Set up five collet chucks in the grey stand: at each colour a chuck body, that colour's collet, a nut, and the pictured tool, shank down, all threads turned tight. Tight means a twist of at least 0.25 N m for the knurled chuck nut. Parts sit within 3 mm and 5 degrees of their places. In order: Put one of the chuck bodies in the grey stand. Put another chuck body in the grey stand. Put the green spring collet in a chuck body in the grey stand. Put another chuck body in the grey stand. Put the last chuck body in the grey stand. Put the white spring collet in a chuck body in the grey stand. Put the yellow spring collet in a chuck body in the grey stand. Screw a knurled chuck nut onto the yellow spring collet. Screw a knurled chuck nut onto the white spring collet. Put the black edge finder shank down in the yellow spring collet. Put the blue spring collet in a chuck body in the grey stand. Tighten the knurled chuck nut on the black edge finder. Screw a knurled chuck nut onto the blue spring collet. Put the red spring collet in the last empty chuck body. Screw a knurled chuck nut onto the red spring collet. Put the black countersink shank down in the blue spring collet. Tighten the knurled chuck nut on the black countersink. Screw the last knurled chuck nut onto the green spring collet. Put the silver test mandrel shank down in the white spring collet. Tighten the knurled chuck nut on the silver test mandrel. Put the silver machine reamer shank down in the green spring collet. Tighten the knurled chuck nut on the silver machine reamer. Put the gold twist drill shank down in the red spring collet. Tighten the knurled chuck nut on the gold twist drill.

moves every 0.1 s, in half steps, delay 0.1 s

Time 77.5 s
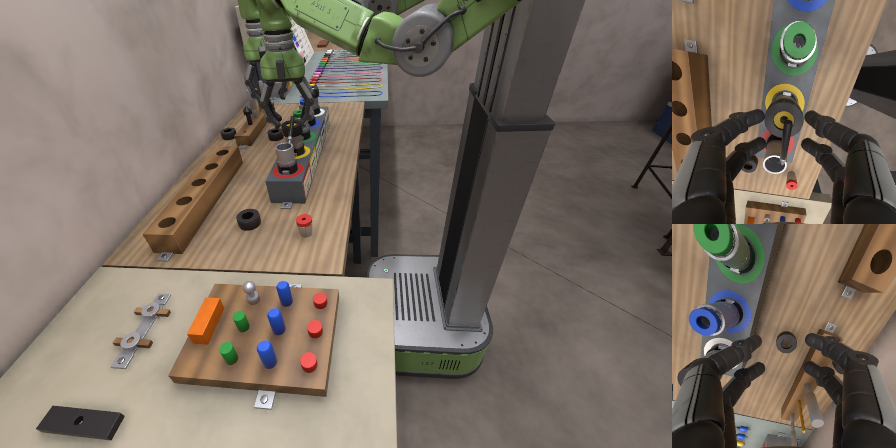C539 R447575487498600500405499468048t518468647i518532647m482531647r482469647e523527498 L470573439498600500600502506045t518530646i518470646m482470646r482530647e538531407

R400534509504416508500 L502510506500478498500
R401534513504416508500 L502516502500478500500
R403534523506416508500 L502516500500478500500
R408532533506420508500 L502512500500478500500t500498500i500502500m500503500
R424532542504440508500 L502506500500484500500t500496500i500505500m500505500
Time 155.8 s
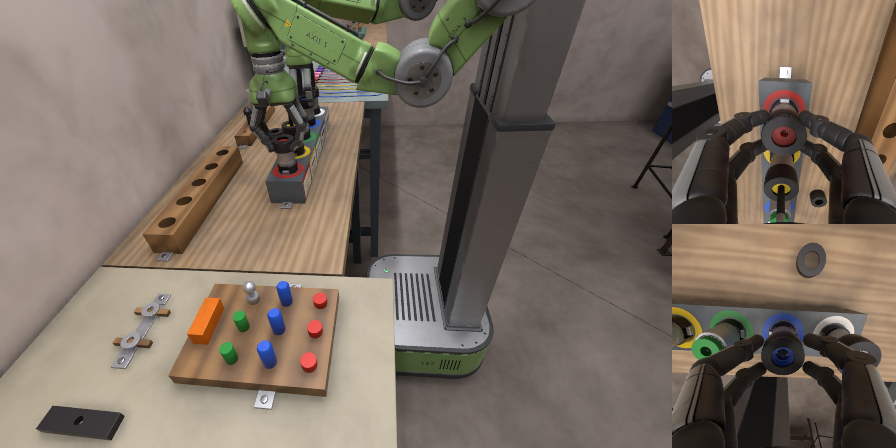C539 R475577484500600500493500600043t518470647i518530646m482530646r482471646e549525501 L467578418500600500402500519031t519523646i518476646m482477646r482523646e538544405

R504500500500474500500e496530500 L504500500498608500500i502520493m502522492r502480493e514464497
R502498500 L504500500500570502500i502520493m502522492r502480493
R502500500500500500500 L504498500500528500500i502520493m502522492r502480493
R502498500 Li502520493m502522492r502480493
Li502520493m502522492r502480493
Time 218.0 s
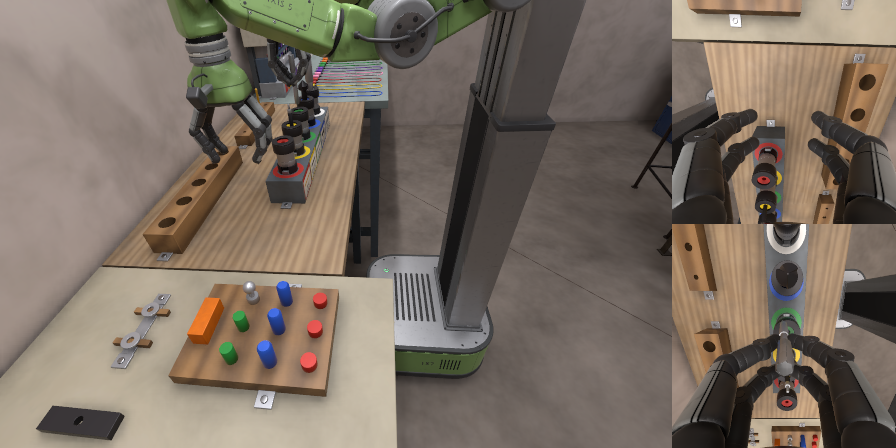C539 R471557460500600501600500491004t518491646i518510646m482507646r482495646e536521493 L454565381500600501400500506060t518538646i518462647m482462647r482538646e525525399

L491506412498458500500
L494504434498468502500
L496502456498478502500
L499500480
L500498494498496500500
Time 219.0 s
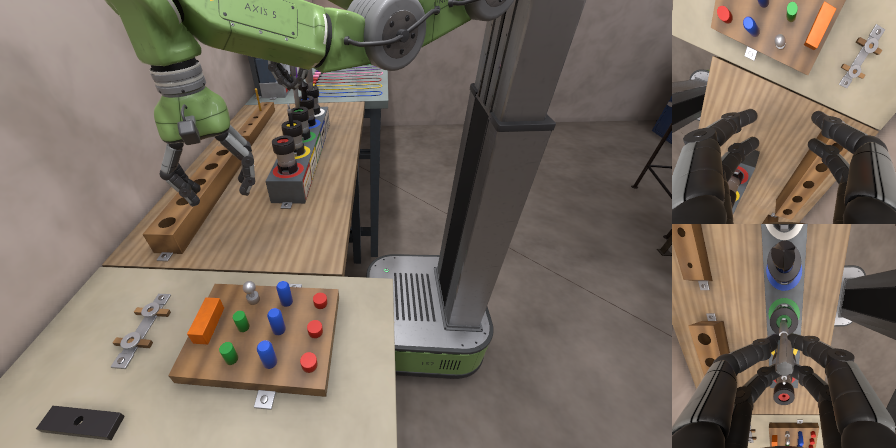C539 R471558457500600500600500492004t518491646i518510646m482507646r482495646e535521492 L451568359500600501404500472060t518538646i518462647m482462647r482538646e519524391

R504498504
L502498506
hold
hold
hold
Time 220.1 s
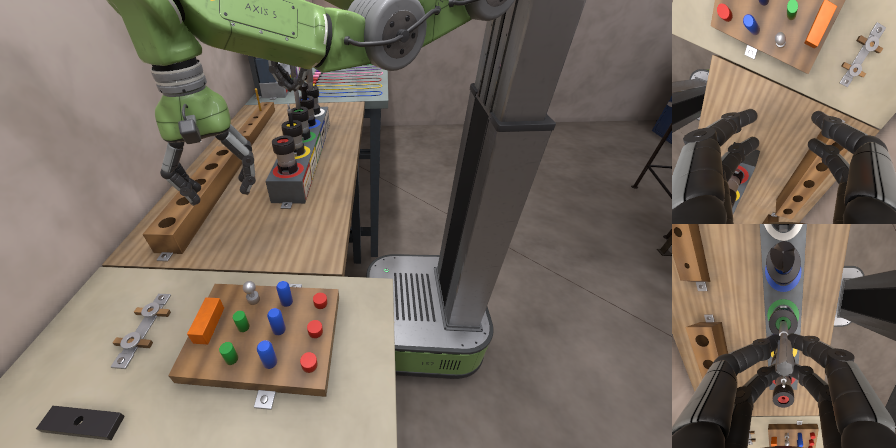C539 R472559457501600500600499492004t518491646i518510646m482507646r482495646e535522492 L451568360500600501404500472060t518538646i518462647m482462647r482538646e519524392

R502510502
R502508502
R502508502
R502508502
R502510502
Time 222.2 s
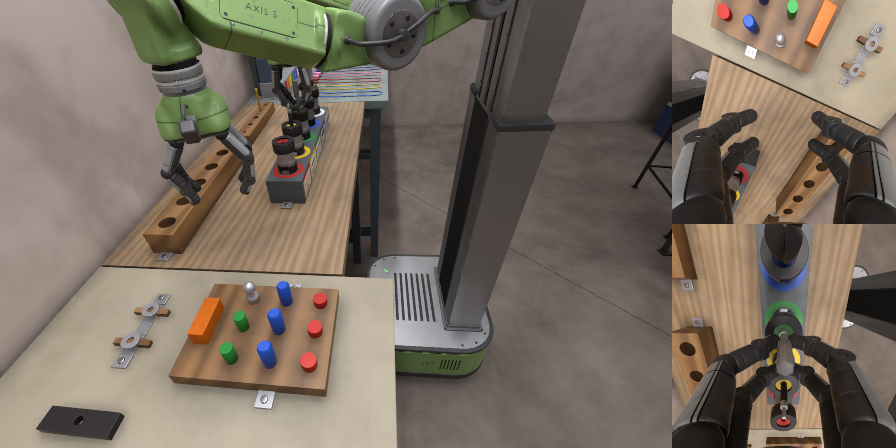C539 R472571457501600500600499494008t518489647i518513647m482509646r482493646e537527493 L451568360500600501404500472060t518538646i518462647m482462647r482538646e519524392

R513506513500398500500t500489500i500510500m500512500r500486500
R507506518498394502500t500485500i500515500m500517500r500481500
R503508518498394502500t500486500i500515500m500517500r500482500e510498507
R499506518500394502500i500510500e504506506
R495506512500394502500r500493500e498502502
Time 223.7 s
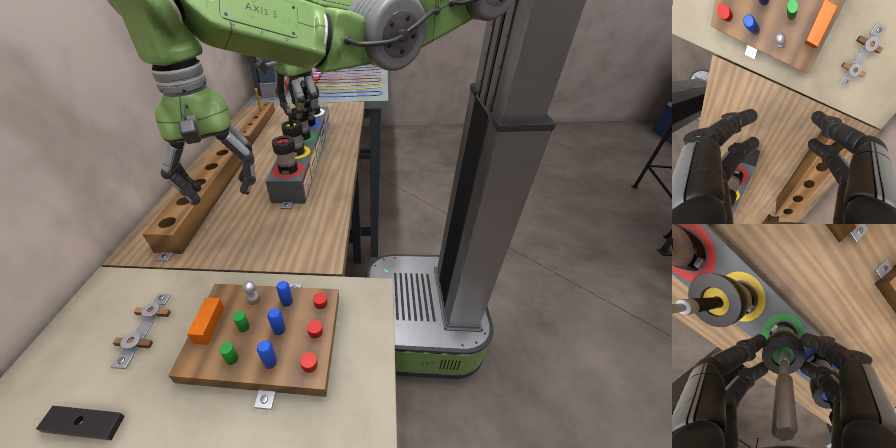C539 R472577462500600500438500579036t518474647i518526647m482526646r482474647e541525496 L451568360500600501404500472060t518538646i518462647m482462647r482538646e519524392

Rt500505499i500493498m500495499r500505499
R502500502500502500500t500509497i500488496m500490497r500511497
R502500502500516500500t500515495i500480493m500482494r500519493
R502500502500534500500t500518493i500474490m500477491r500525490
R502500502498566500500i500474490
R502500502498594500500
R502498502500610500500t499518494i500473489m500477491r500525490
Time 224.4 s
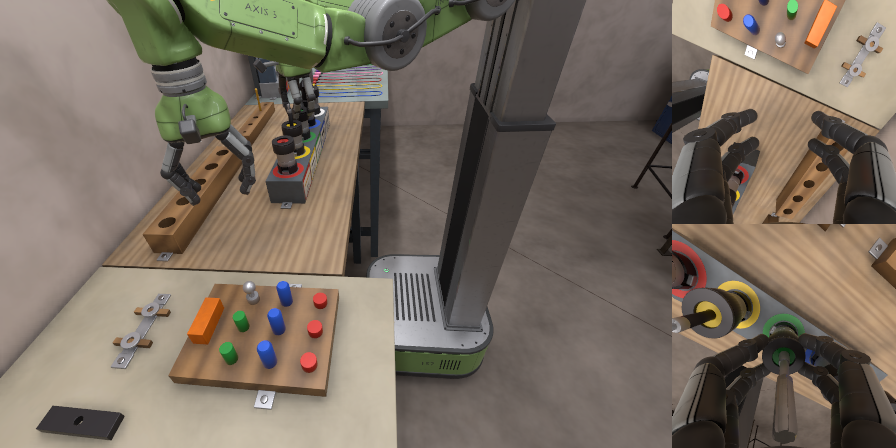C539 R472577462500600500460500592032t519476646i518524646m482523645r482477646e541527496 L451568360500600501404500472060t518538646i518462647m482462647r482538646e519524392

R502498502500612500500t499520492i500470487m500474489r500528488
R502498502500612500500t499523491i500467485m500470487r500532486
R502498502500612500500t500524490i500465484m500469486r500533485
R502498502500612500500
R502498502500612500500
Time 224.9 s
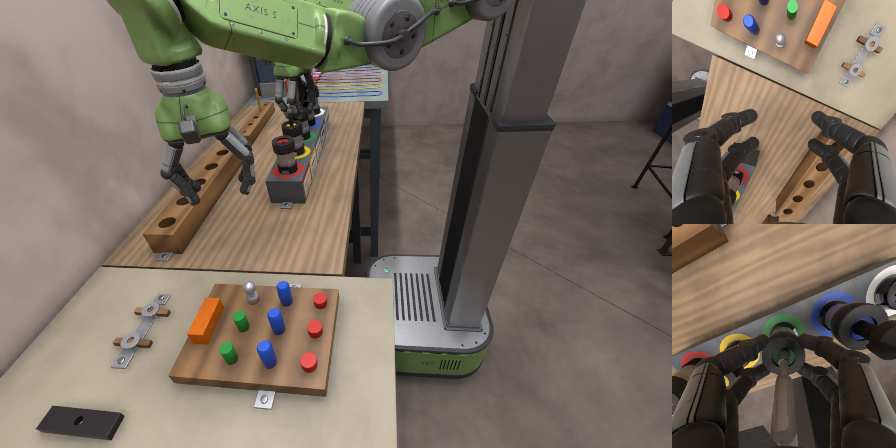C539 R472578462500600500555500583031t519477646i518523646m482522645r482477646e540532495 L451568360500600501404500472060t518538646i518462647m482462647r482538646e519524392

R502498502500612500500
R502498504500612500500
R502498504500612500500
R502498504498612500500e496510498
R502498502498614500500
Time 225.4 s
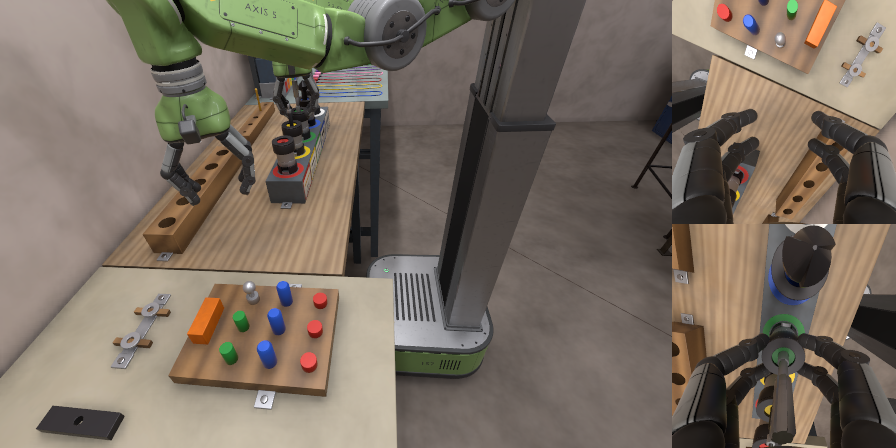C539 R472578462500600500600500498030t520477646i518523646m482522645r482477646e539537495 L451568360500600501404500472060t518538646i518462647m482462647r482538646e519524392

R502498504500614500500e496502498
R502498502500612500500e496498498
R502498502500608500500
R502498502500592500500
R502498504500572500500
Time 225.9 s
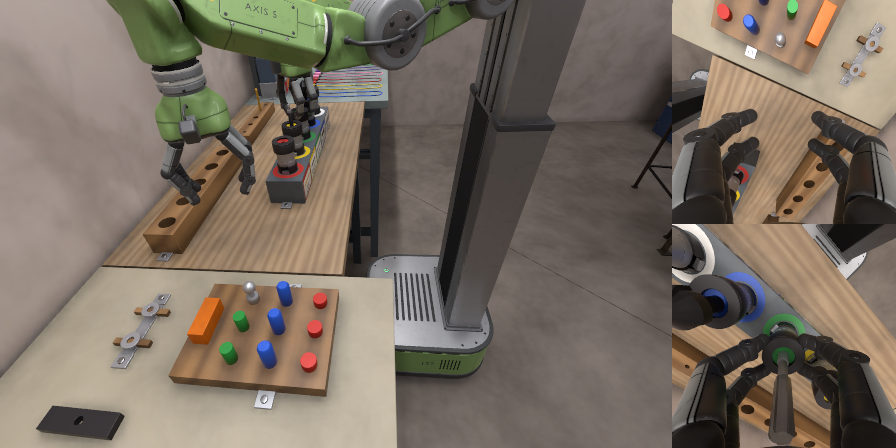C539 R472578462500600500553500415030t520477646i518523646m482522645r482477646e538538494 L451568360500600501404500472060t518538646i518462647m482462647r482538646e519523392

R502498502500550500500
R502498502500478500500
hold
hold
Rt497522491i501466484m501470486r501533485
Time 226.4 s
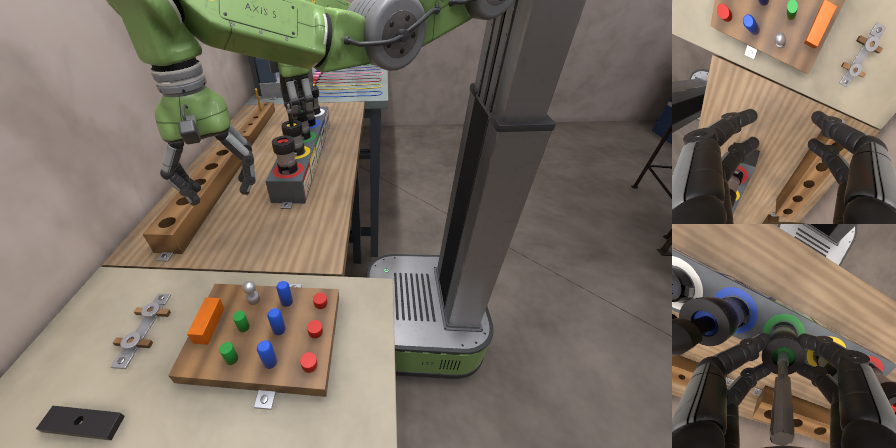C539 R472578462500600500538500408029t521478645i518523646m482521645r482477646e538539494 L451568360500600501404500472060t518538646i518462647m482462647r482538646e519523392

hold
R504498504500508500500i501466484m501470486r501533485
R504498504500522500500i501466484m501470486r501533485
R504496504500536502500i501466484m502470486r501533485e504492502 Le498502500
R504496504500548502500i502466484m502470486r502533485
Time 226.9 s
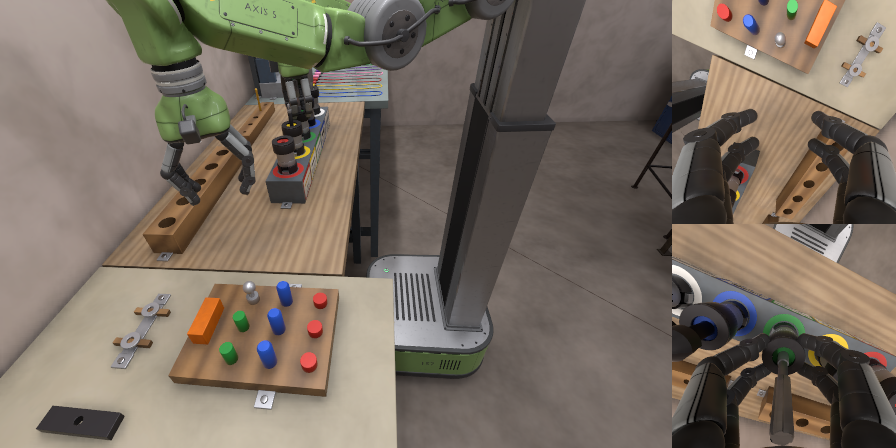C539 R472578462500600500528500404030t520478646i518523646m482522645r482477646e538539494 L451568360500600501404500472060t518538646i518462647m482462647r482538646e519523392

R504498504500554500500i502466484m502470486r502533485
R504498504500556500500i502466484m502470486r502533485
R504498502500556500500i502466484m502469486r502533485
R504498502500558500500i502466484m502468486r502533485
R504496502500550500500i502466484m502468486r502533485
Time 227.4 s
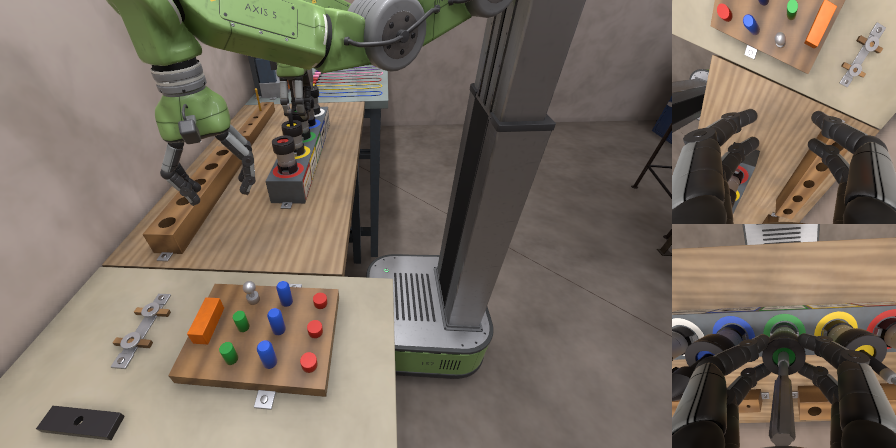C539 R472578462500600500483500402030t519477646i518523646m482523645r482477646e538540494 L451568360500600501404500472060t518538646i518462647m482462647r482538646e519524392

R504498502500536500500i502466484m502467485r502532485
R502498502500494500500i502466484m502467485r502532485
Ri502467485m502466485r502532485
Ri502466484m502467485r502533485
Ri502466484m502467485r502533485
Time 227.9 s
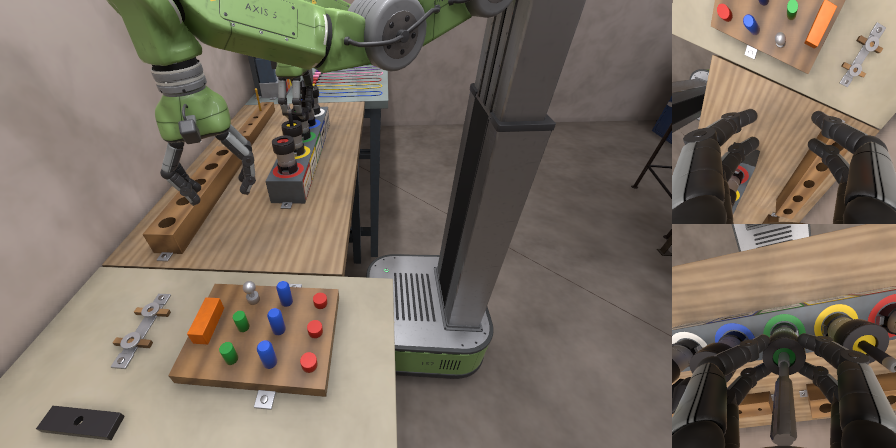C539 R472578462500600500474500403029t518478646i518523646m482523646r482477646e538540494 L451568360500600501404500472060t518538646i518462647m482462647r482538646e519524392

Ri502466484m502467485r502533485
Rt500517494i501474490m501475490r501526490
R502498502500500500500t500506498i500490497m500491497r500509497
R504498502500498500500t500499500i500501500m500501500r500499500
Rt500499500i500501500m500501500r500499500
R504492502498498500500t500498500i500501500m500501500r500499500e502488502 Le498502500
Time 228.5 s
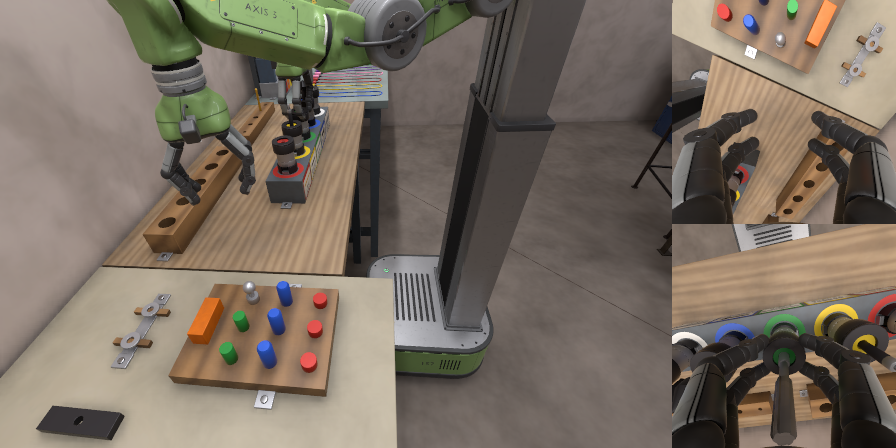C539 R472577462500600500474500403033t519476646i518525646m482525646r482475646e538540494 L451568360500600501404500472060t518538646i518462647m482462647r482538646e519524392

R502472502t500498500i500501500m500501500r500498500
R500452504t500495500i500505500m500504500r500496500
R490448507t500495500r500495500
R475456511m500504500
R459474526
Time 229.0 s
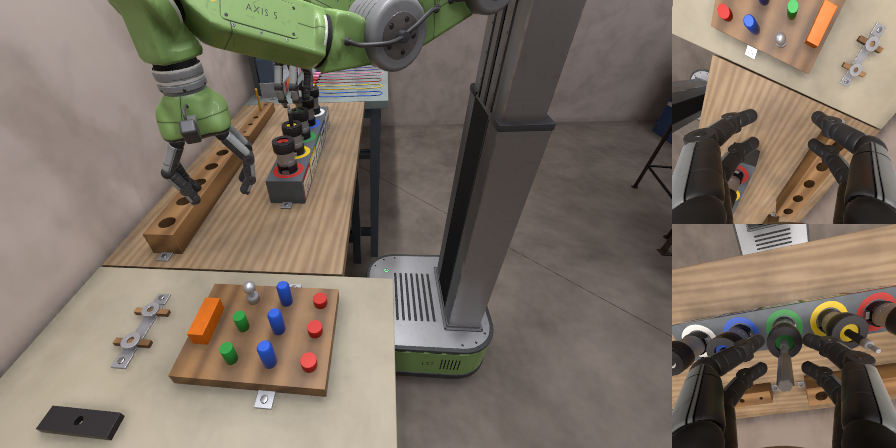C539 R471569463500600499475499403043t519471646i518530647m482529646r482471646e537534494 L451568360500600501404500472060t518538646i518462647m482462647r482538646e519524392

R446492541502494500500t500502500i500497500m500498500r500502500
R435506562502466500500t500508501i500491500m500491501r500509501
R430512578500436502500t500511501i500488500m500489501r500511501
R433516590500418502500t500501500i500497500m500498500r500502500
R435516594500414502500t500507498i500489497m500489497r500511497
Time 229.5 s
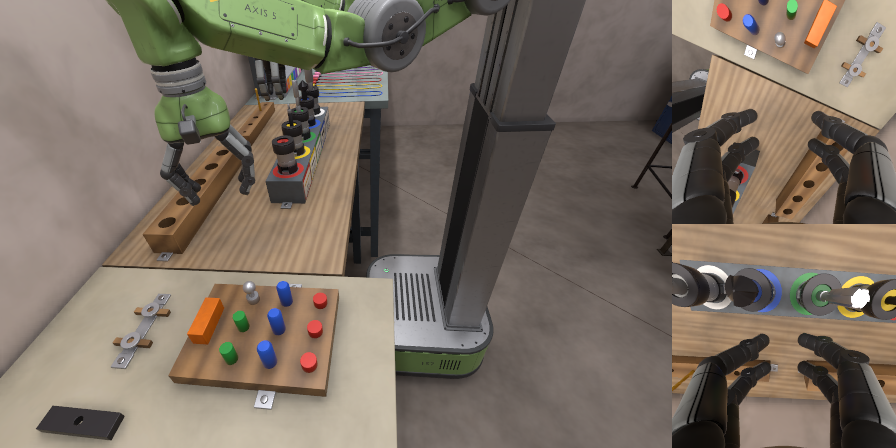C539 R454569477500600500505500400028t519478647i518522647m482522647r482477647e527530495 L451568360500600501404500472060t518538646i518462647m482462647r482538646e519524392

R437514596500414502500t500504500i500497500m500496500r500504500
R439514599500414502500t500508499i500491498m500490498r500510498
R443516601500414502500t500499501i500501501m500501501r500499501
R448516603500414502500t500499501m500501501r500499501
R452516605502414504500m500503501r500497501
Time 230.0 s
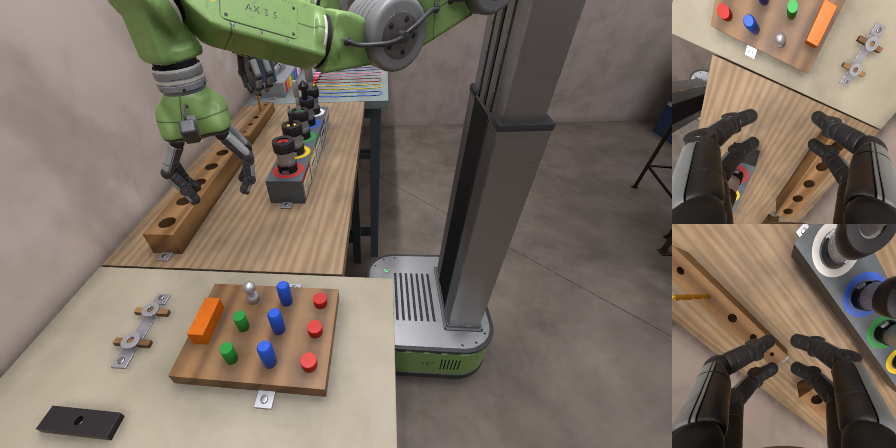C539 R438573502501600499573499432018t519482646i518516646m482516646r482484646e515525502 L451568360500600501404500472060t518538646i518462647m482462647r482538646e519524392

R456516605502414504500
R465516602500418502500t500501500
R475512595500424502500
R490510577500440502500
R503506554502460504500
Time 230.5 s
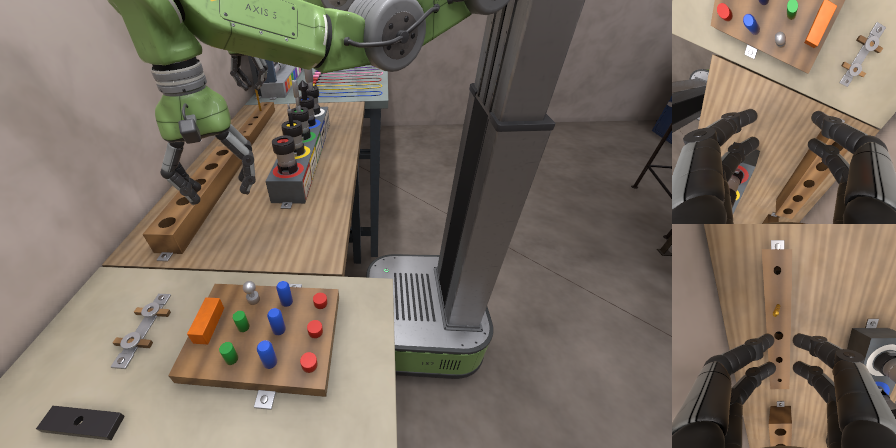C539 R428577528501600499600499497020t519482647i518518646m482518647r482482647e504519512 L451568360500600501404500472060t518538646i518462647m482462647r482538646e519524392

R508504528502480502500
hold
R502498500
hold
hold
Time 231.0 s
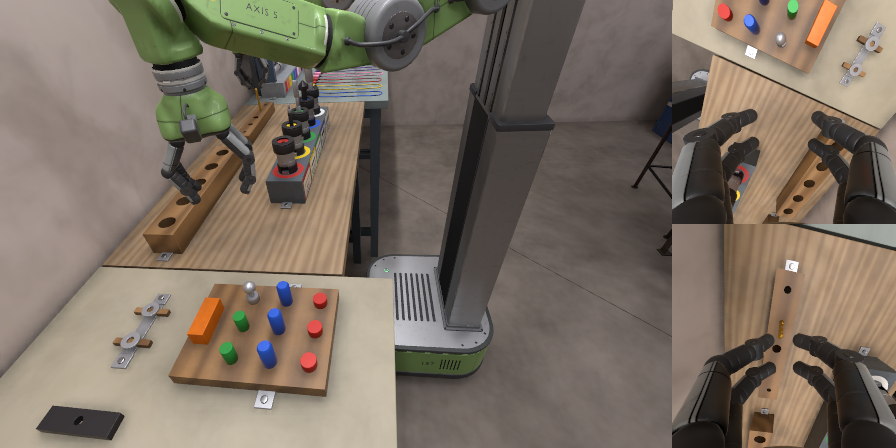C539 R429578533500600500599500510020t519482647i518518646m482518647r482482647e504518515 L451567360500600501404500472060t518538646i518462647m482462647r482538646e519524392

hold
hold
hold
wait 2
R502498498
hold
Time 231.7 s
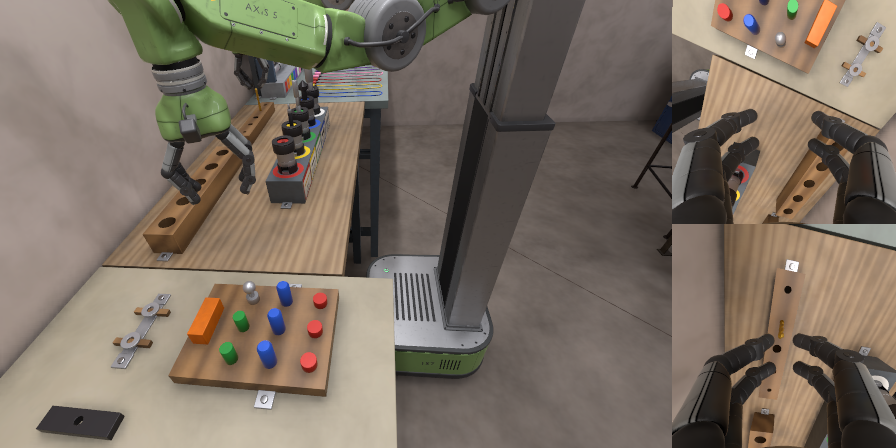C539 R429578533500600500599500510020t519482647i518518646m482518647r482482647e504518515 L451567360500600501404500472060t518538646i518462647m482462647r482538646e519524392

hold
hold
R500506498e498514500
R498514496500498502500e496518498
R500526496e496516498
R500536498
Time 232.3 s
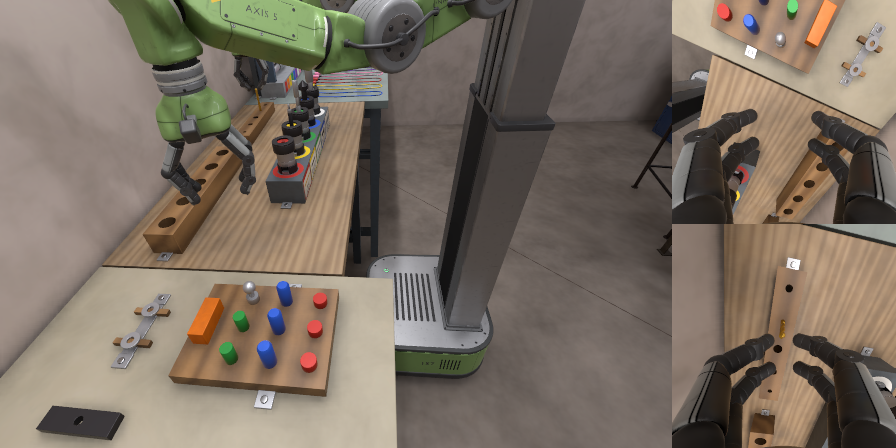C539 R428579532500600500599500510020t519482647i518518646m482518647r482482647e504521514 L451568360500600500404500472060t518538646i518462647m482462647r482538646e519525392

R502554500
R502562500
R502554500
R502538500
R502518500
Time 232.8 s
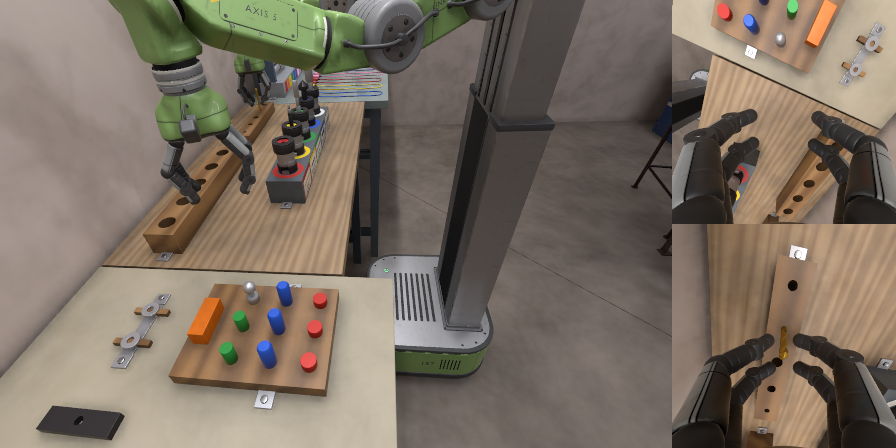C539 R428593532500600500599500511020t519482647i518518646m482518647r482482647e503525514 L451567360500600501404500472060t518538646i518462647m482462647r482538646e519525392

hold
hold
hold
hold
R504500500t500506499i500496500m500495500r500505500
hold
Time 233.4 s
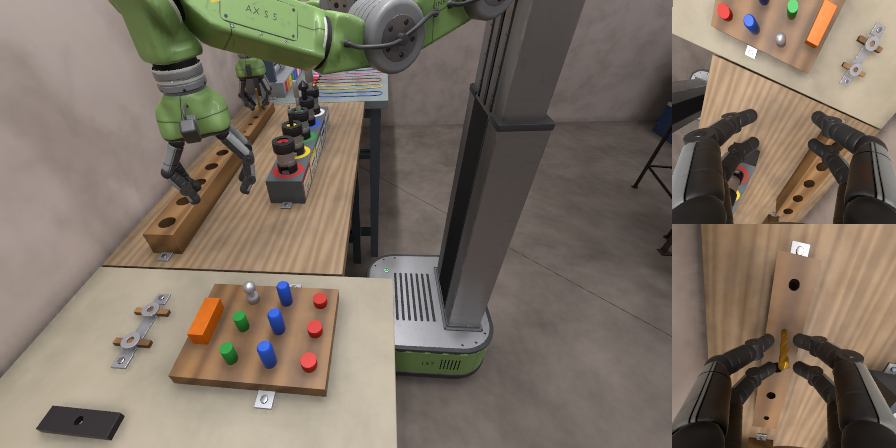C539 R428595532499600500599501511020t519482647i518518646m482518647r482482647e503526514 L451567360500600501404500472060t518538646i518462647m482462647r482538646e519525392

Rt500506500i500496500m500495500r500505500
Rt500505500i500496500m500495500r500505500
Rt500504500i500496500m500495500r500505500
Rt500505500i500496500m500495500r500505500
Rt500501500i500495500m500495500r500505500
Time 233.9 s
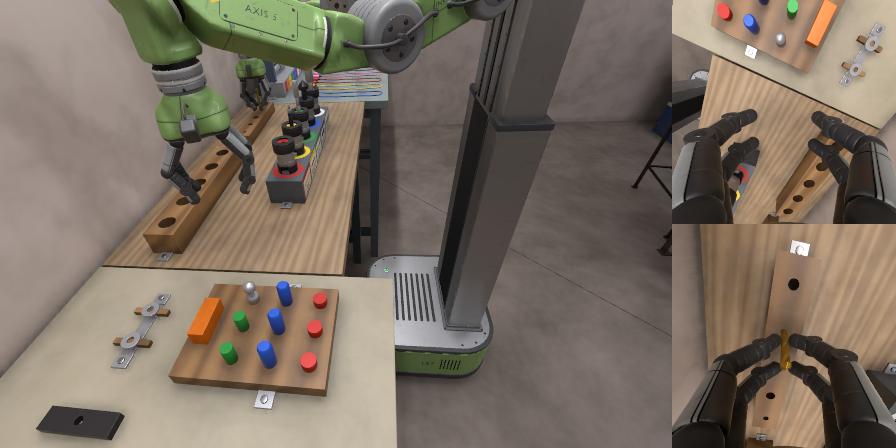C539 R428595532499600500599501511006t519490647i518513646m482511647r482489647e504526514 L451568360500600501404500472060t518538646i518462647m482462647r482538646e519525392

Ri500501500m500495500r500505500
Rt500503499i500496499m500497499r500503499
Rt500508497i500492496m500493496r500507496
Rt500510495i500486494m500489493r500511493
Rt500510495i500486494m500489494r500511494
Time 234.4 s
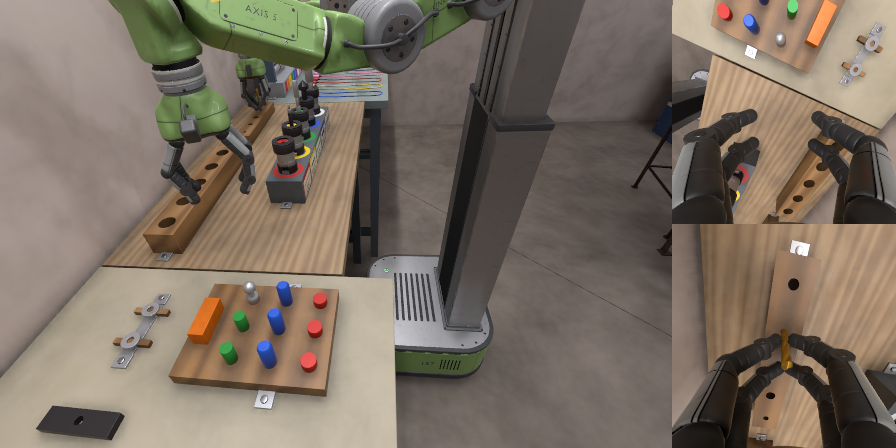C539 R428595532499600500599501511004t519492647i518512647m482506646r482493646e504526514 L451568360500600501404500472060t518538646i518462647m482462647r482538646e519525392

Rm500489495r500511495
hold
R502494500t500505498i500492497m500495498r500505498
R502474500t500504499i500494498m500496499r500504499
R504452500
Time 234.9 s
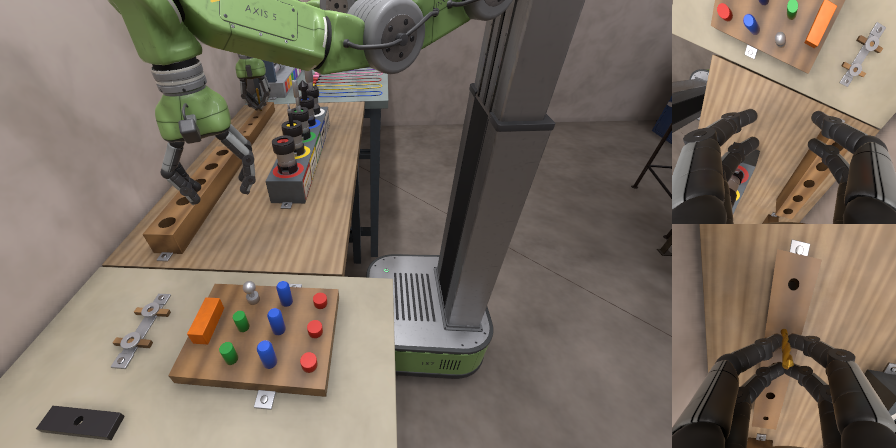C539 R428595532499600500599501511002t519493646i518511646m482506645r482494645e504526514 L451568360500600501404500472060t518538646i518462647m482462647r482538646e519525392

R504436498
R506430494500496498500t500505498i500493497m500495498r500505498
R509440481500488498500t500506497i500491496m500494497r500506497
R516456465500478500500t500507497i500490496m500492497r500508497
R525470441500462500500t500508497i500489496m500491496r500509496
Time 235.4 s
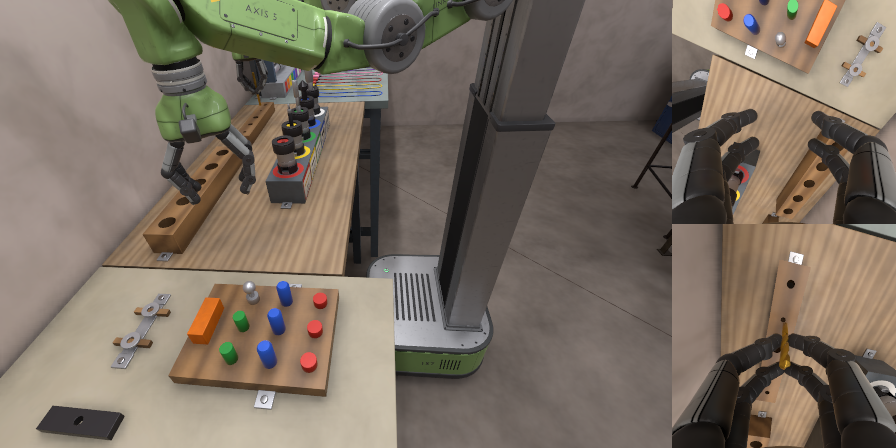C539 R429580530499600500599500514003t519492647i518511646m482506646r482494646e505522513 L451567360500600501404500472060t518538646i518462647m482462647r482538646e519525392

R532476420500450500500t500509496i500488495m500490495r500510495
R537480406500442498500t500510495i500486494m500489494r500511494
R541478402500438498500
R543478400500434498500m500489495r500511495
R541478398498434500500t500509496
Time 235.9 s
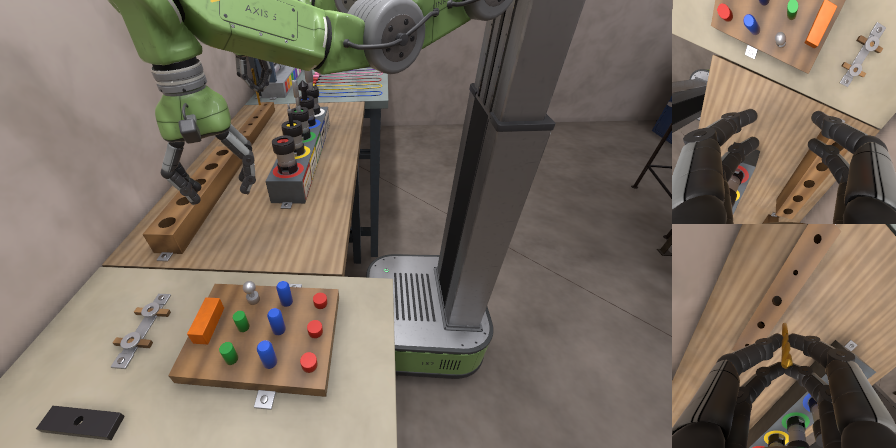C539 R437574510499600500583500556002t519493646i518511646m482506645r482494645e514522505 L451568360500600501404500472060t518538646i518462647m482462647r482538646e519525392

R541478398498436500500
R541478400500436498500
R541478400500436498500
R541478398498436498500
R541478400498434500500
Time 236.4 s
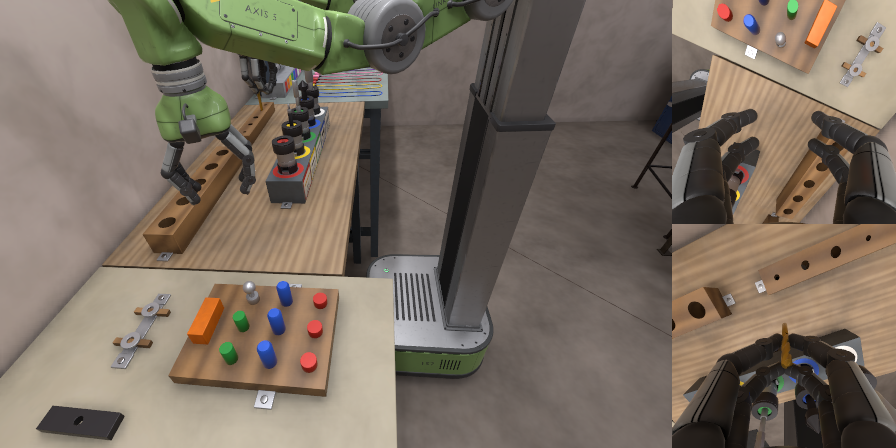C539 R447568483499600500538500592002t519493646i518511646m482506645r482494645e522519496 L451568360500600501404500472060t518538646i518462647m482462647r482538646e519525392

R541478400500434500500
R543478400500436500500e506498468 Le498498500
R541476398498436498500e502498466
R541478400498436498500
R541476400498436500500
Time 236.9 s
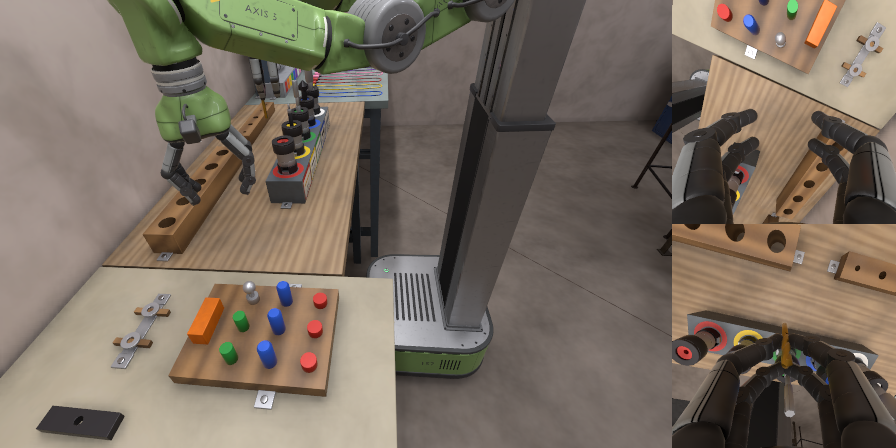C539 R457563456499600500480499598002t519493646i518511646m482506645r482494645e526517488 L451568360500600501404500472060t518538646i518462647m482462647r482538646e519525392

R541478402498438500500
R539478406498438500500
R533484416500446500500
R528492432500456500500
R523502449498466500500
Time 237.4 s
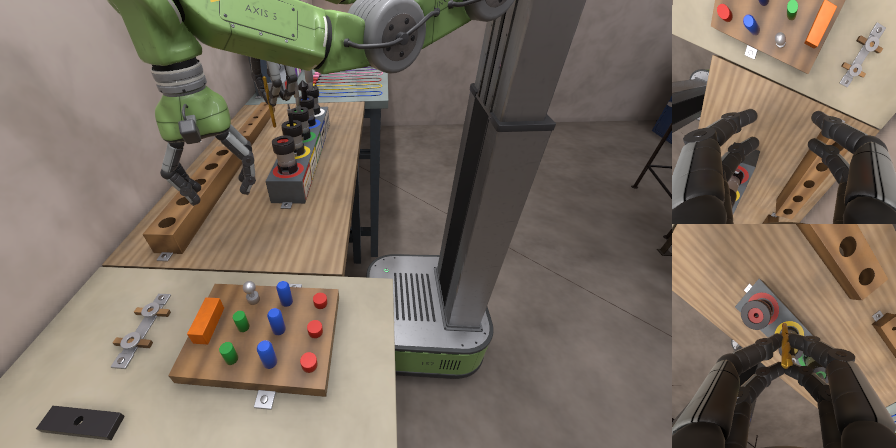C539 R467558431499600501431499573002t519493646i518511646m482506645r482494645e525511478 L451568360500600501404500472060t518538646i518462647m482462647r482538646e519524392

R518510463498476500500t500508497i500487495m500490496r500510496
R511508481498488500500t500505498i500491497m500494498r500506498
R506502496498496500500t500504498i500493497m500496498r500504498
Rm500496498r500504498
hold
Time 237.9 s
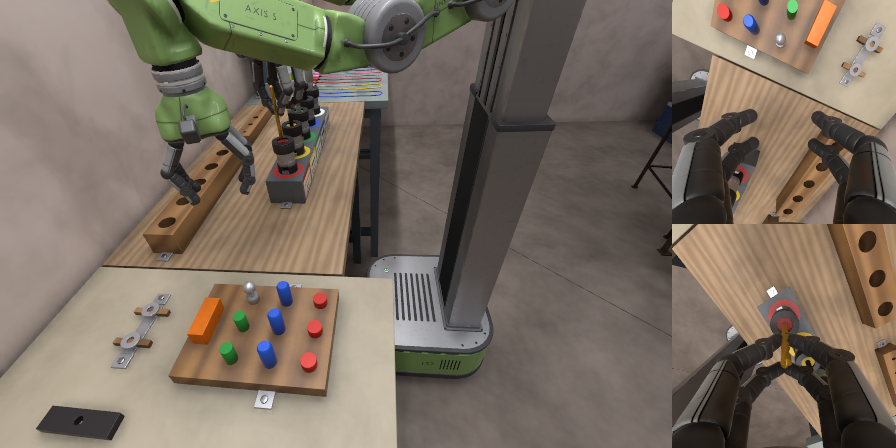C539 R470559422500600500419500558003t519492647i518511647m482506646r482494646e525511474 L451568360500600501404500472060t518538646i518462647m482462647r482538646e519524392

hold
hold
hold
R502500504
hold
hold
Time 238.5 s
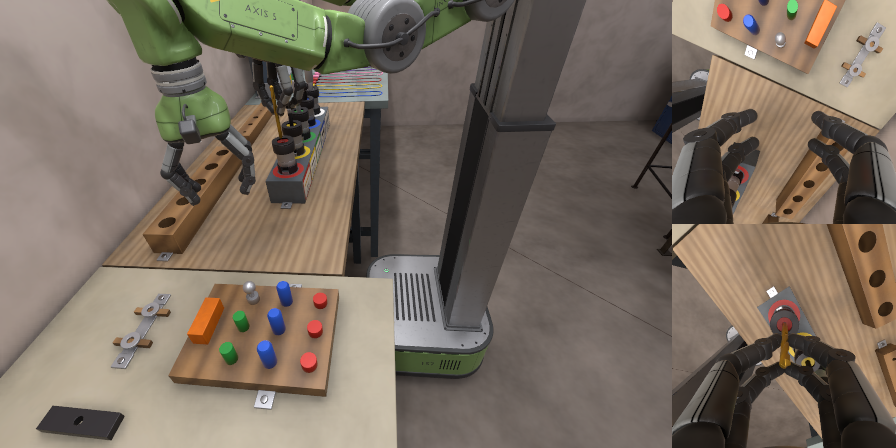C539 R470559422500600500419500559003t519492647i518511646m482506646r482494646e525511474 L451568360500600501404500472060t518538646i518462647m482462647r482538646e519524392

R502498504
hold
hold
R502500502
R504502500
R504504500498500500500
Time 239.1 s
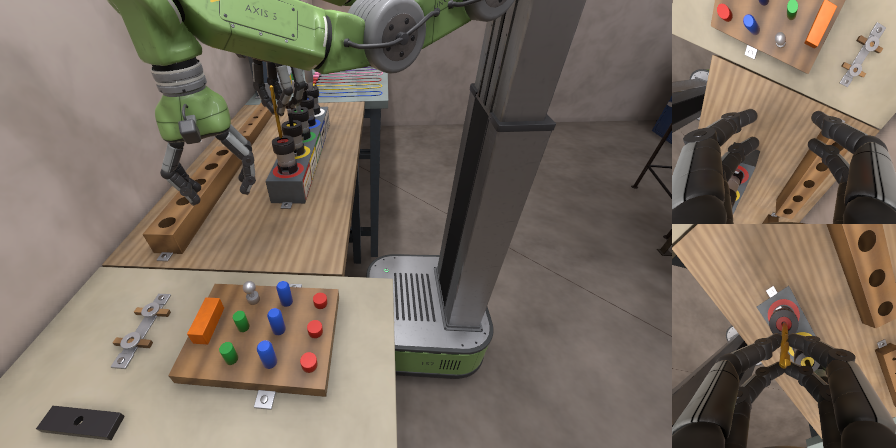C539 R470559422500600500419500559003t519492647i518511646m482506646r482494646e526511475 L451568360500600501404500472060t518538646i518462647m482462647r482538646e519524392

R504506502
R502508504
R502510502
R502510502
R502508502
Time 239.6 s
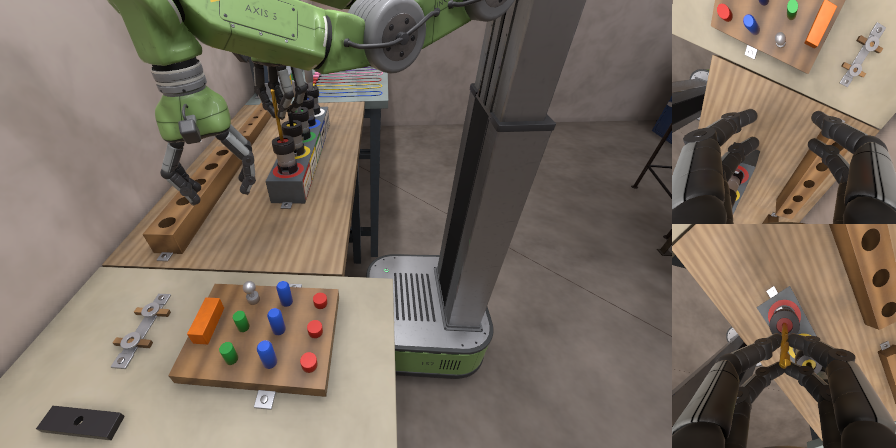C539 R470562422500600499419500559003t519492647i518511646m482506646r482494646e526513475 L451568360500600501404500472060t518538646i518462647m482462647r482538646e519524392

R502508502
R502508502
R502508502
R502508502
R502506502
